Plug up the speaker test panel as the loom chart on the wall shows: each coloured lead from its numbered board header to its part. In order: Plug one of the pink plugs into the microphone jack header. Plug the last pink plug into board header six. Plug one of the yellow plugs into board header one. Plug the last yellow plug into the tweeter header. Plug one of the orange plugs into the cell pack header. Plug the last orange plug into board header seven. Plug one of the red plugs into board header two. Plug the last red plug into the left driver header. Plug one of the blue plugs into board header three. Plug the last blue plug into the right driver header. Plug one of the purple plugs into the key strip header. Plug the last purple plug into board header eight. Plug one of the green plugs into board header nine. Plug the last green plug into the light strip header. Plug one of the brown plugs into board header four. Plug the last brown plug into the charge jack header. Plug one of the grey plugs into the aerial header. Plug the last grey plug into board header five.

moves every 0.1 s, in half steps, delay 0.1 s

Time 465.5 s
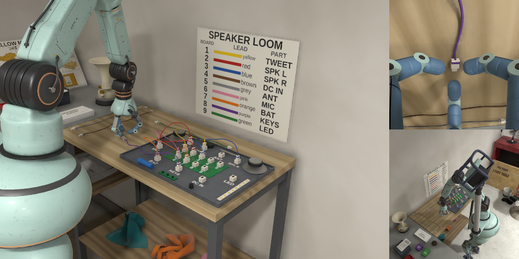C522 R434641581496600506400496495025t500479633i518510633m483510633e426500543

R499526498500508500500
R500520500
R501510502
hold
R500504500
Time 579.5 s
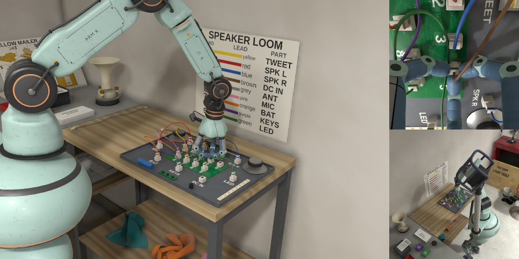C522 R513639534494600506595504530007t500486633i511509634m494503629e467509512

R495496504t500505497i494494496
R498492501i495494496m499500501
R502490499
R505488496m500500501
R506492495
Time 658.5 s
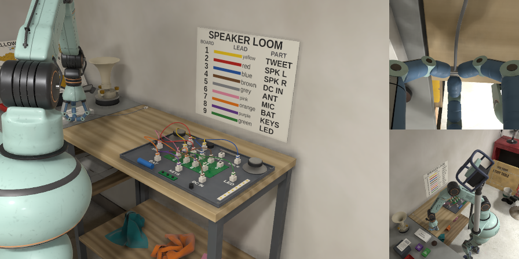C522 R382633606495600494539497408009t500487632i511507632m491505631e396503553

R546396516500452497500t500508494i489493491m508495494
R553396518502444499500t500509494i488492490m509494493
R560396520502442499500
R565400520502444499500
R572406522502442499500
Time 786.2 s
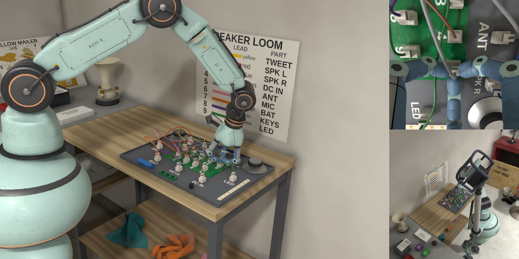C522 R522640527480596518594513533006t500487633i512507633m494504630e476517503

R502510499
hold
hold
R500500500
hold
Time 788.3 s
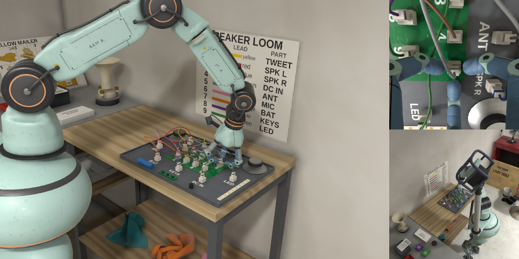C522 R522640527480596518594513533025t500479633i518510633m482510632e476517503

R503472497
R508460493
R515444490499500498500
R522420483496500495500
R525402473493502492500
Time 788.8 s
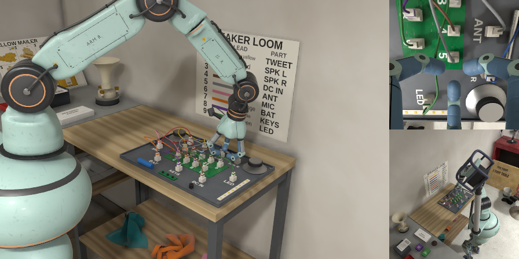C522 R525629525481597518594512533025t500479633i518510633m482510632e472510501

R522392465492502491500
R506400452491500492500
R475420432491500492500
R444448417491502492500
R425468414491502492500
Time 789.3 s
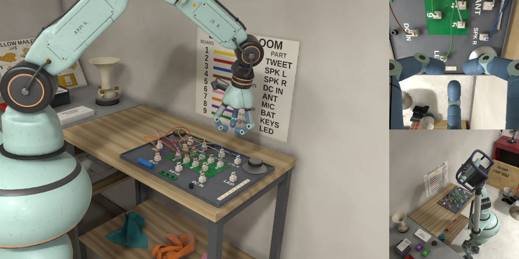C522 R524604511490599511595506531025t500479633i518510633m482510632e457492493

R417478413491500492500
R415482412491500492500
R418484415491500492500
R425486420490500495500
R434488430492500497500
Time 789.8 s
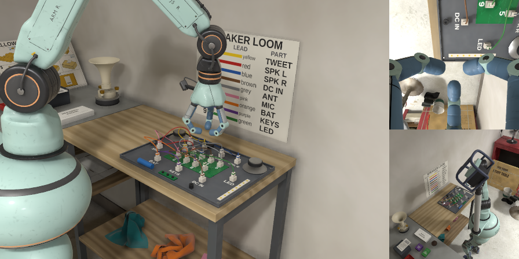C522 R502598487499600503595500530025t500479633i518510633m482510632e436478486

R454492453
R471496470
R488498486498502501500
hold
hold
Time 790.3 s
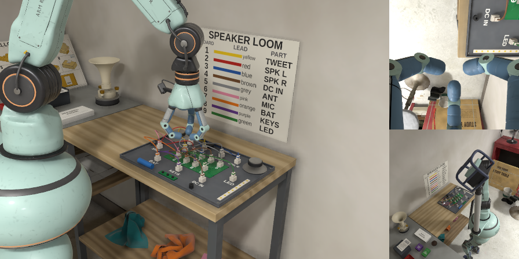C522 R493596477500600501596500529025t500479633i518510633m482510632e430475485

R515506514500500500500
R532510531
R549512550501500502500
R559512565
R567514574503500500500
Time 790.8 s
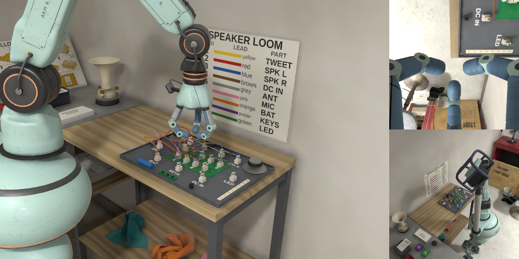C522 R501598485499600501596501529025t500479633i518510633m482510632e439479488

R570514577503500500500
R570514577
R572514580503500500500
R572518580
R568522579503500500500
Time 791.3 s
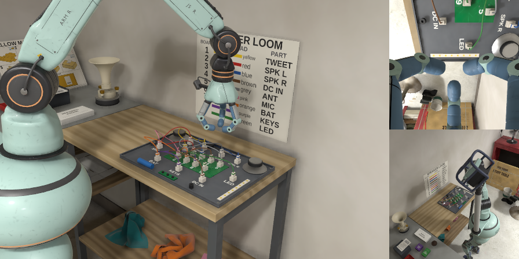C522 R521602507498600502596502529025t500479633i518510633m482510632e454490496

R565532578
R560544575503500500500
R545564567
R531580558
R517586541503498500500
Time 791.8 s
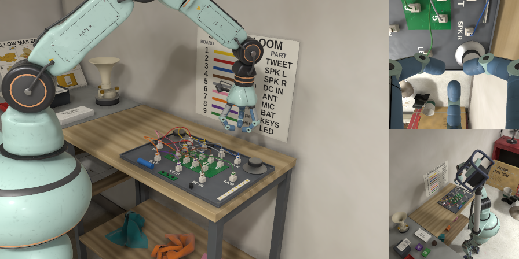C522 R536614527496600503596503529025t500479633i518510633m482510632e469508506

R509586526
R505568515
R501544504
R499520498
hold
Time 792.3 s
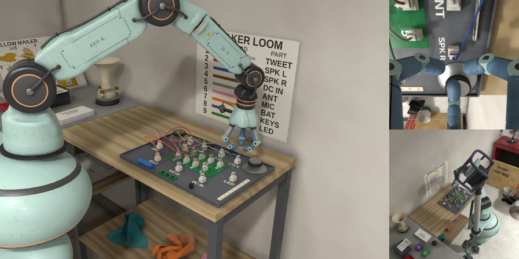C522 R538632532496600504595503530025t500479633i518510633m482510632e474517509

hold
R503510500
R504520502500502500500
R504526502
R501526502
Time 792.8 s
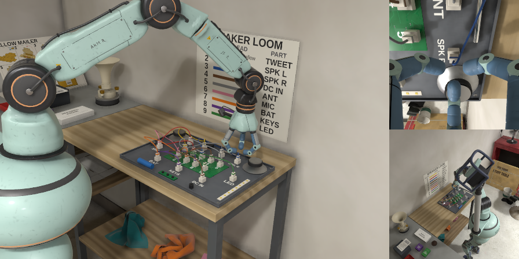C522 R538635532496600504596503529025t500479633i518510633m482510632e476520509

R500524500
R500520500
R497518497
R496520498m499501502
R496520498m498501504
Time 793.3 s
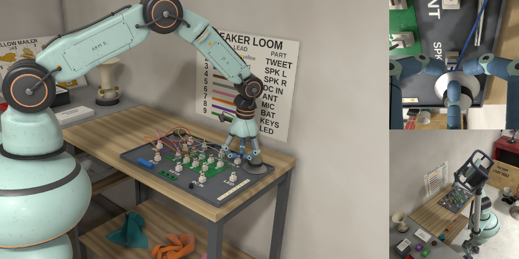C522 R539638532497600503596501529024t500479633i518510633m484510630e476521509

R494520500m497501505
Rm496502505
Rm496502506
Rm495502506
Rm495502507
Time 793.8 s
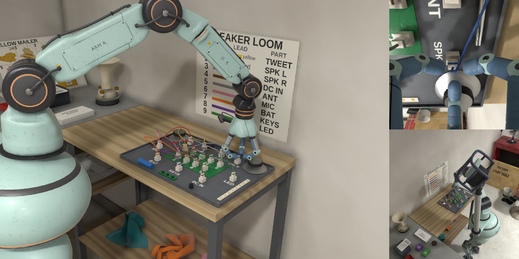C522 R538638532499600503596501529024t500480633i518510633m484510631e476521510

Rt500503500i498498500m499499505
R497512500497500500500t500504498i496497497m501499500
R496506501492500494500t500508495i489494493m507495495
R497502503489500491500t500512493i484491489m513492490
R498500501487500488500t500509495i489494493m511493493
R500502500490500488500t500505498i494495497m502499500
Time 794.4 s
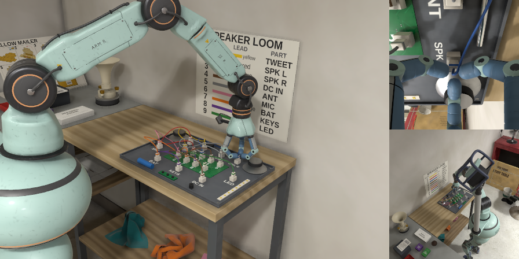C522 R538639532505600496596496529009t500485630i511509630m493504625e473519513

R501506502493500492500t500503500i498496500m495503506
R501508502497500497500t500502500i500496500m493504506
R500510500t500502501i501497501
Rm497502502
Rt500502500i501498501m498501502
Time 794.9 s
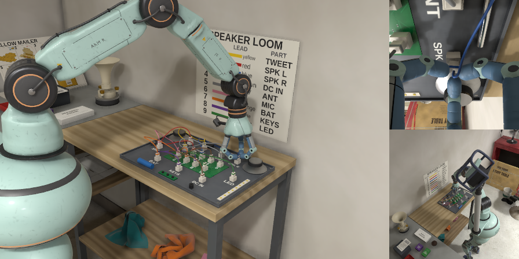C522 R538640532510599491595493529011t500485632i510509631m490506630e473519514

Rm498501502
hold
Ri500498500m499500500
R500502500496498498500t500505498i496496498m503498498
R497502500493498495500t500508495i492493494m507495495
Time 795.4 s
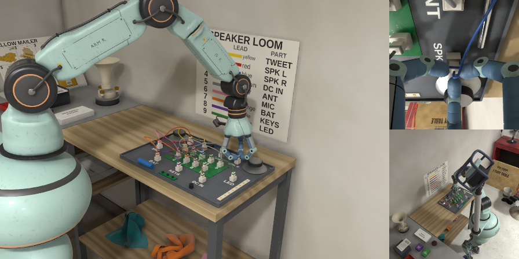C522 R538640532511599491595493530012t500485632i511508632m488507631e473519514

R497502500493500495500t500509495i490492493m509495494
R498502501496500495500t500509494i490491492
Rm504498498
Rt500509495
R502502499
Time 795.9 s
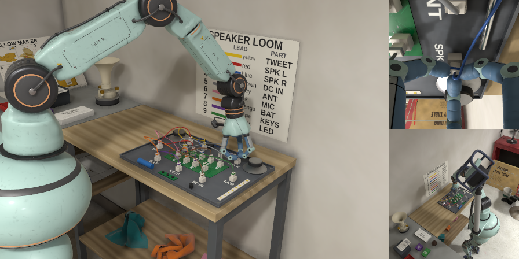C522 R538640532514598487595490531006t500487632i510510632m495503627e472518516

hold
R502504499
R502506499
hold
R502508499
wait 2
R500508500498494501500
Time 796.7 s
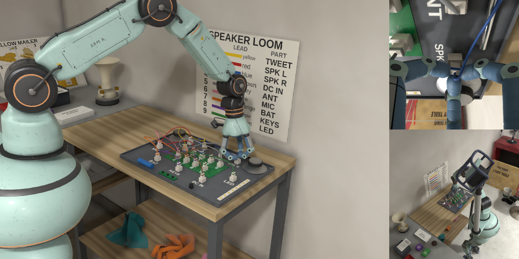C522 R538640531514598487595490531006t500487632i509510631m495503627e472518515

R500508500498488501500
R500508500500488500500
R502506499500488500500
R503506500500486500500
R503506500500488500500
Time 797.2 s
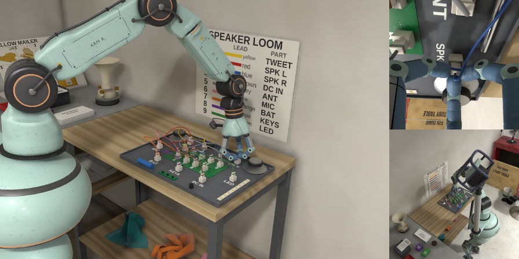C522 R538640532515598489591491540006t500487632i509511631m494503627e472518515

hold
hold
R500506500500506500500
R500504500499512498500
R501502502499516498500
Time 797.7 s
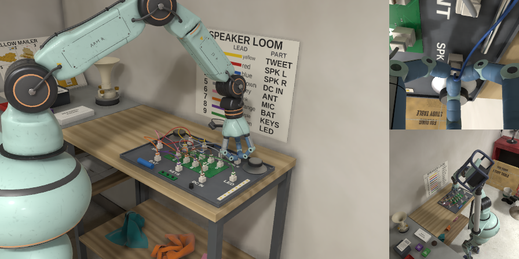C522 R538640532515598489591490541006t500487632i508511631m494503627e472518515

R501500502500516500500
R501500502500516500500
R501500502500514500500t500510494i491489492m504498497
R501500502500508500500
hold
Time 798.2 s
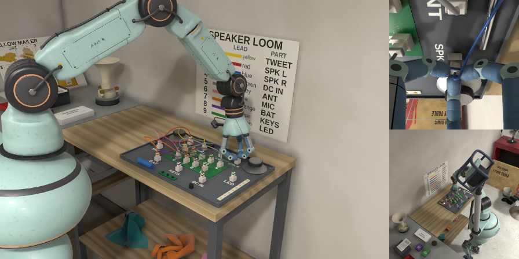C522 R538640531514598486595491529005t500487633i509510632m495502627e472518516

hold
R501500502t500509495i492490493m502499499
Rt500508495i493491494m501500499
R500498500t500507496i493491495m501500500
Ri494491495
R500498500t500506496m500500501
R500496500
Ri495492495
R500496500m499501500
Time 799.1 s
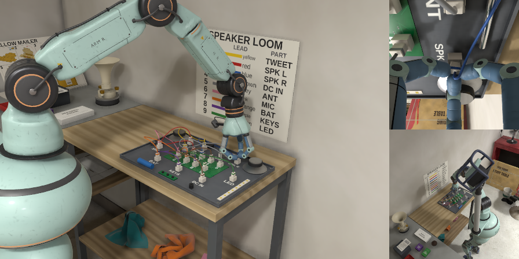C522 R538639532514598486595491529005t500487633i509510633m495503629e472518516

Rt500507496i494491495m501500500
hold
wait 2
R500498500t500508495
R500496500
hold
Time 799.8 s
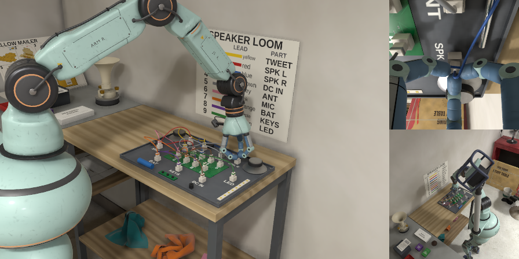C522 R538639532514598486595491529005t500487634i509510634m496503629e471518516

hold
Rt500507495
R500496500t500507496i494492495m499500501
R500494500
Ri495492495
R500494500
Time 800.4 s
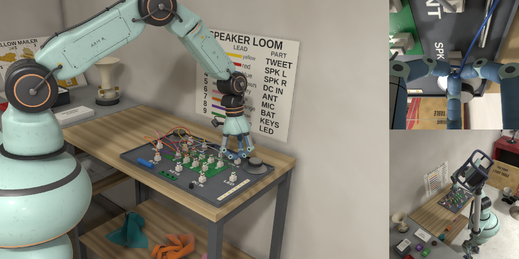C522 R538639532514598486595490529005t500487635i509510634m495503630e471517516

Rt500506496i496493496m499501501
Rm498501501
Rt500505497i497494497m498501502
hold
Rm498501501
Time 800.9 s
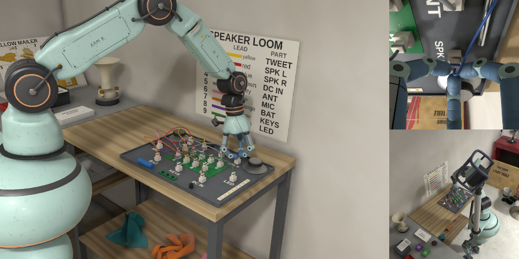C522 R538638532514598486595490528007t500487635i510509635m493504631e471517516

Ri497495497
R500500500500498500500t500502497i499496497m497502500
R500500500501496502500t500497498i504499498m494504501
R498500501t500494498i506500498m492505501
Rt500494499i507500499
R498502501i506501499
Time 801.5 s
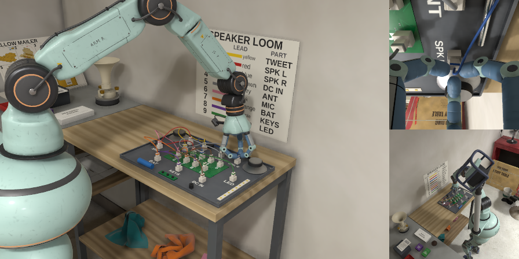C522 R538638532514598487595491530017t500483633i513509633m486508632e471517515

R498504501
R500506500i501500500
R500504500
hold
Rt500501500i499500500
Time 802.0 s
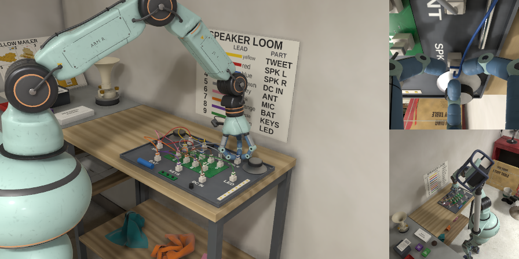C522 R537639532513598487595491530022t500481633i517510632m484510633e472518516

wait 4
R500502500
hold
hold
hold
R502502499t500505500i496498500m504497500
R503502500500498497500
Rt500505500i496498500m504497500
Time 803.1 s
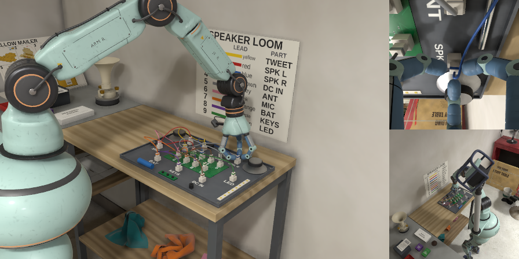C522 R538640532514598487595491530018t500484633i515509632m485508633e472518516

R500500500500500500500t500500499i496498500m505498500
Ri496497500m504498500
R500500500501500502500t500502498i497498498m502499498
R500500500503500503500t500505498i496497497m503498497
R500500500504500505500t500504498i498498497m501499498
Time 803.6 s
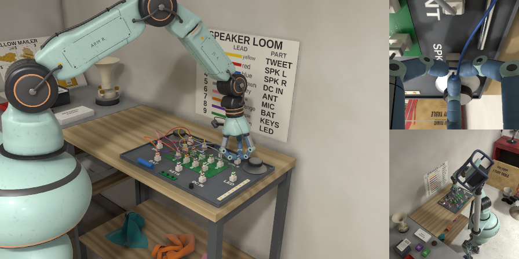C522 R538640532514598488595490531011t500485633i512507633m491505632e472518515

R500500500505500506500t500504499i498498498
R502500499507500508500
R502500499507500508500
R500502500508500509500i497497498m501500500
R500502500508500509500
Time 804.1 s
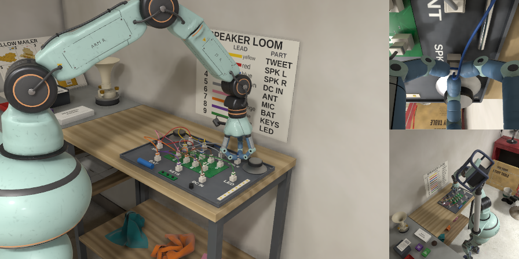C522 R538640532507599493595495530009t500486633i512508633m492505631e474519513

R500500500508500509500t500503498
R501500502508500506500
R501500502507500505500
R501500502504500505500
Rt500504498i496496497
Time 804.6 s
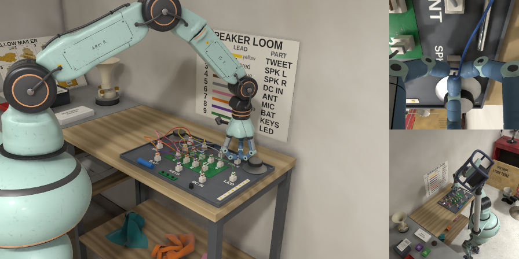C522 R537640532501600500595499530009t500486633i512509633m493504630e475521511

R500500500m501499500
Rt500505497i495495496m501499499
Rt500506497i494495496m502499499
Rt500505497i495495496
R499500498
Rt500506496i493494495m502499498
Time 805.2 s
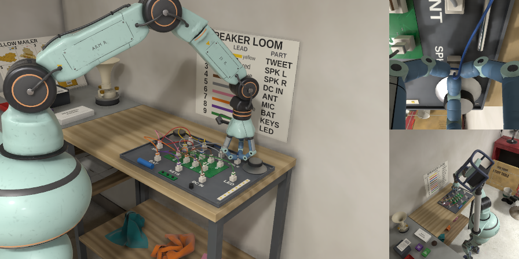C522 R537640532500600500595500530007t500486633i511509633m494504630e475521511

Rt500507496i492493494m503498498
Rt500508495m504498497
R500498500i491492494
hold
R500496500501500502500
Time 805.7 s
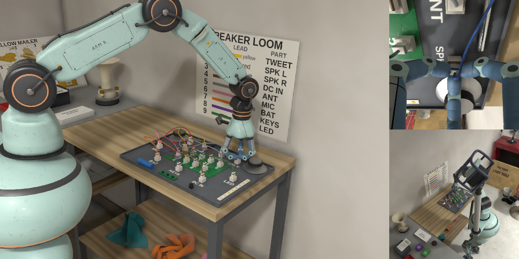C522 R537640532500600500595500530007t500487633i511509633m495503629e475521511

R499496498503500503500
R500494500503500503500
R500494500503500503500t500509495i490491492m505497497
R500494500504500502500t500510494i489490490m506496496
R500494500t500511493i488490489m507496495
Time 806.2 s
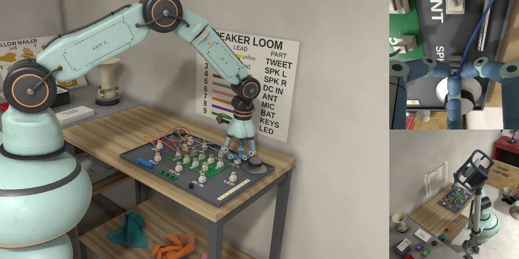C522 R537639532497600502595502530006t500487634i511510634m495503630e476521510

Rt500510493i489490490m506496495
Rt500509494i490491492m505497497
Rt500508495i491491493m504498498
Rt500507495i493492494m502498498
R499494498501500502500t500507496i494493495m501499499
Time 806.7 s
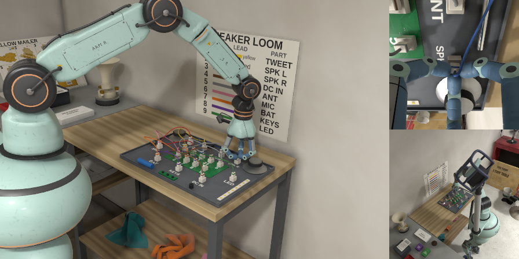C522 R537639532497600503595501530006t500487635i510510634m495503630e476521510

R499494498501500504500t500506496i495494496
R499494498i496494496m500500501
R500494500503502503500t500505497i496494496
Rt500504497i497494497m499501501
R499496498503500503500
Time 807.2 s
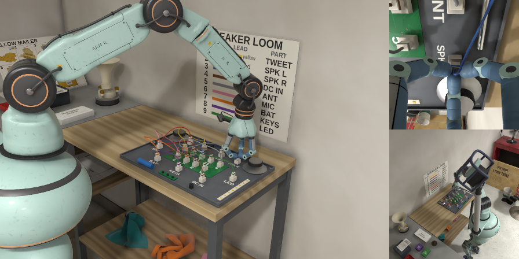C522 R537638532495600505596504529006t500488635i510510635m495503631e476521509

R499496498
R500496500501500502500
Rt500504498
Ri497495497
Rm499500501
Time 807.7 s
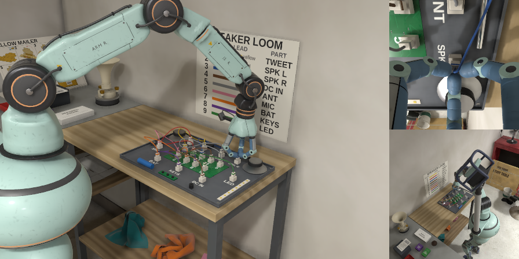C522 R537637532494600506595505529006t500488635i511510635m494504632e476521509

hold
Rt500503498
R500500500496500495500t500501498i499496497m497502500
R501500502492500491500t500496498i503498497m493504500
R501500502490500488500t500493498i505500497m491505500
R501500502487500485500i506501499
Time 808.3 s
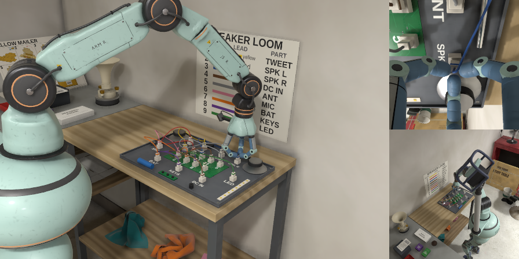C522 R538638532499600501596501529014t500484633i513508632m488507632e475520510

R498502501484500482500
R498504501483500483500
R498506501484500485500m499501500
R498508501488500486500
R500508503491500489500
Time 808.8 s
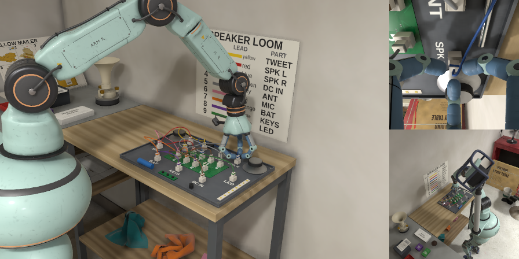C522 R538639532514598487595491530022t500481633i517510633m484509632e471517515

R500506500
hold
R500500500499500498500
hold
hold
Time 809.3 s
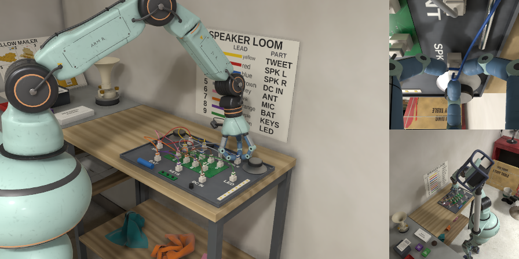C522 R538640532517597485595489530023t500481633i517510633m484509632e471518517

Rt500503500i498499500m502499500
R500502500t500505500i495497500m504498500
Rt500505500
Rt500504500i495497500m504498500
R500500500501500502500t500499500i495497500m504497500
R500500500503500503500i500500499m504497500
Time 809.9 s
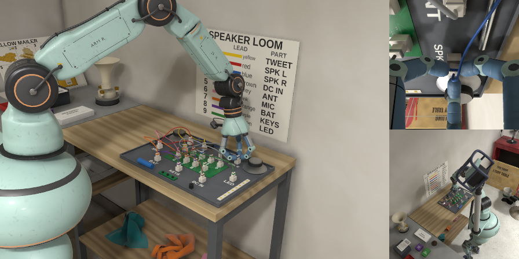C522 R538640532516597485595489530013t500485633i513508634m488507633e471518516

R500500500505500506500t500504498i495496496m504498497
R500500500507500508500t500508496i491495493m506497495
R502500499507500508500t500506497i494496496m503499497
R502500499505500506500i493495495
R502500499507500505500t500506496i492494494m502498498
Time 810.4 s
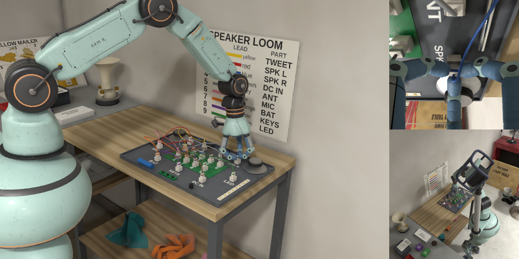C522 R537640532511599490595493530008t500486633i511508633m493504630e472519515

R502500499508500506500t500507496i491493494m504498498
R502500499505500506500t500508496i490492493m505497497
R500500500505500506500t500509495i489491492m506497496
Rt500510494i488490490m507496495
Ri488490490
